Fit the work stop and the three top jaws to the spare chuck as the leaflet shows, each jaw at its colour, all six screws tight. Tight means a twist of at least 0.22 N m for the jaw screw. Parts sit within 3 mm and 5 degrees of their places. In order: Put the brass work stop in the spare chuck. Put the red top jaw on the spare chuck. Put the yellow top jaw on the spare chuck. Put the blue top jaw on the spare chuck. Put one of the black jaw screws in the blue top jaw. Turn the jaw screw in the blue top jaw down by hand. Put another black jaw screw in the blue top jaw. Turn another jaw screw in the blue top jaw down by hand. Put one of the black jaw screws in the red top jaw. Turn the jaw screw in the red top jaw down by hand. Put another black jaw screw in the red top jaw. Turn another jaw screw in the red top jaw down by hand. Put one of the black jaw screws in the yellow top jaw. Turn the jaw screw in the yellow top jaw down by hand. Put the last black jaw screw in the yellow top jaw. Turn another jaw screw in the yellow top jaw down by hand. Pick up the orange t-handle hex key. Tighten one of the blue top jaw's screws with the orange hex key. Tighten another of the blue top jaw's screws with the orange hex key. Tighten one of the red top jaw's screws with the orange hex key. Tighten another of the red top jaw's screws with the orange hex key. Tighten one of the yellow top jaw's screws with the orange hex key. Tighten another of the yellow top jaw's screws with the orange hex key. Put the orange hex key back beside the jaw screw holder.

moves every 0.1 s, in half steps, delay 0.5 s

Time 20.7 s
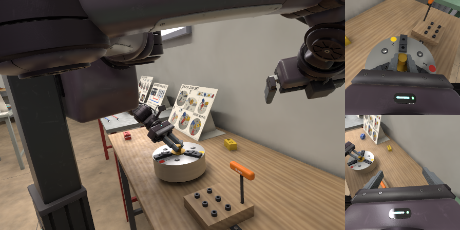C515 R565529367521555581598488483110e473491295 L497590447566559453442500418023e386532512

L498480500
L496460503500500500506
L492438515500498498500
L483430535498490498512
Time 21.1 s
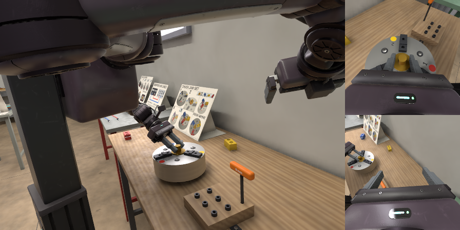C515 R565529367521555581598488483110e473491295 L497590447566559453442500418038e385532512

L470446564496470503500
L458472588495452507515
L451492599494444511500
L448504604492440515500
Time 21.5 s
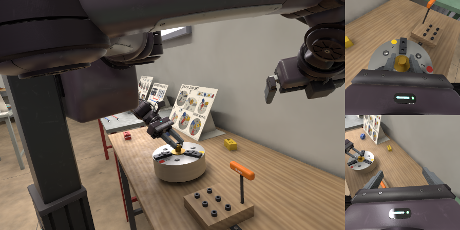C515 R565529367521555581598488483110e473491295 L497584447566559454442500418038e385530513

L444516604491440520500
L442522603489444522500
L437526599487444522500
L433530598486446525505
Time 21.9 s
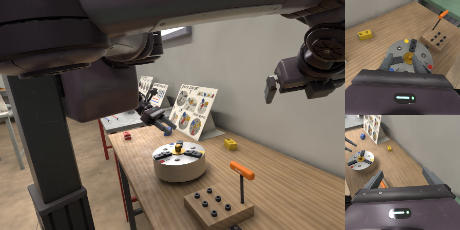C515 R565529367521555581598488483110e473491295 L490575463574561470466496406054e373518515

L431532597484446525500
L430532595482448525500
L428532593482448525500
L426532591482448525497
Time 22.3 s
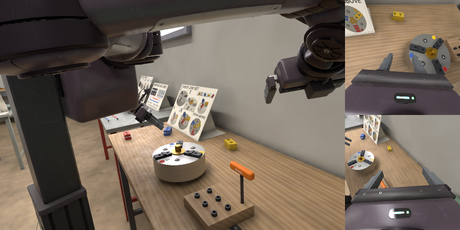C515 R565529367521555581598488483110e473491295 L478578486570571498510486401054e363504513

L426530589480450526500
L423526588480450526507
L423524588480448526500
L423522586480448524500
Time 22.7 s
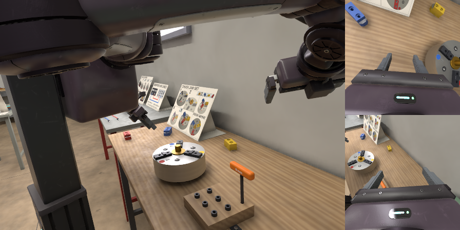C515 R565529367521555581598488483110e473491295 L464586507553584513551480416059e359495512

L423518586481448521500
L423512584483446519500
L422508582485444517500
L426504579486444514500
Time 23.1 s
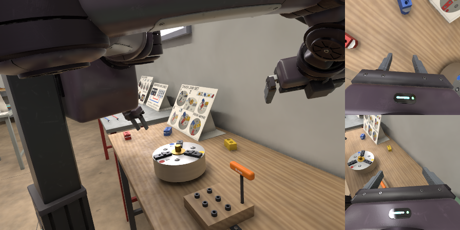C515 R565529367521555581598488483110e473491295 L448592527530594516582483445056e359493512

L433502572486444512500
L443502558487446508500
L465510534492460503500
L484518513496476501500e513508508
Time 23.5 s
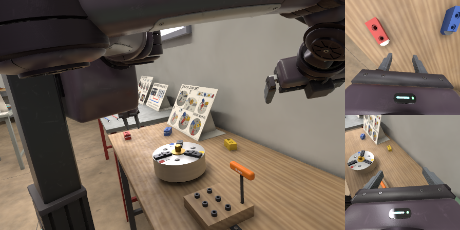C515 R565529367521555581598488483110e473491295 L433595544512599511597490480056e361497513

L494514503498490500500
hold
L502500498500500500500
hold
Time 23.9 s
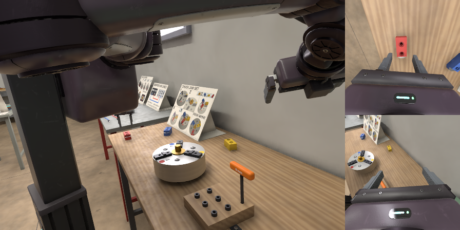C515 R565529367521555581598488483110e473491295 L418597561500600501596499527056e365501515

L500500498
L500516498
L502534498
L502544498
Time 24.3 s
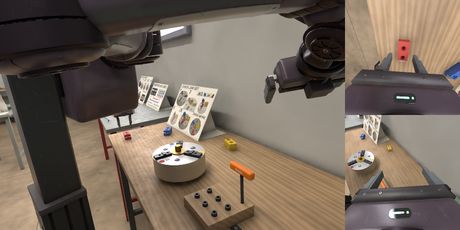C515 R565529367521555581598488483110e473491295 L417599562500600500594500533056e367502516

L500548500502500500500
L500540500
L500528498
L500514498
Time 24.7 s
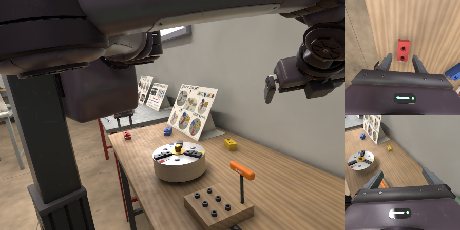C515 R565529367521555581598488483110e473491295 L417601562500600500594500534056e367503516

hold
hold
L498498498500500500460
L498498498500500500460
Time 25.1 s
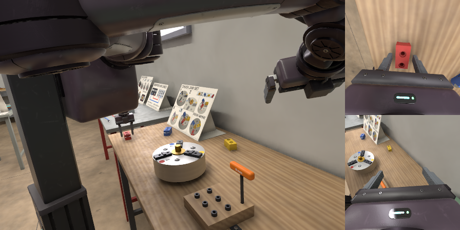C515 R565529367521555581598488483110e473491295 L418611562500600500594500534056e370508517

L498500498500500500460
L500500498
L500498498500500500460
L500498498500500500464
L500494500
L500478500
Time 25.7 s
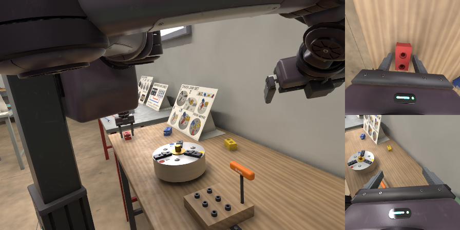C515 R565529367521555581598488483110e473491295 L417613562500600500594500533056e370509517

L500458500
L500444498
L499444496
L500464498
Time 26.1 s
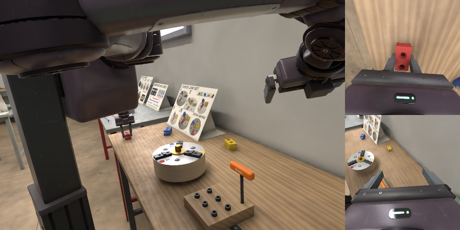C515 R565529367521555581598488483110e473491295 L417613562500600500594500533036e370509517

hold
hold
L500494498
hold
